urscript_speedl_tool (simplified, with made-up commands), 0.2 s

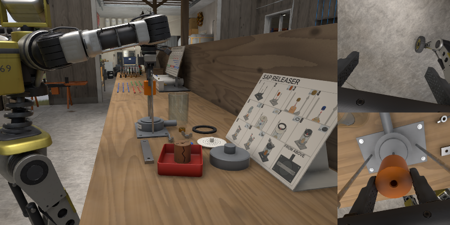R -85 123 1101, 0 100 -1, 18 -1 -98, 52. L -790 90 1381, 0 100 0, 70 0 -71, 110. Base. Camera 342, 0 23 97, 100 1 0

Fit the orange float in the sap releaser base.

right: speedl(in_tool([0.003, 0.000, 0.107, 0.00, 0.00, 0.00]), a=5)
right: rq_move(157)
left: speedl(in_tool([0.000, 0.000, 0.000, 0.00, 0.00, 0.00]), a=5)
left: rq_move(0)
set_base([0.000, 0.000, 0.00])
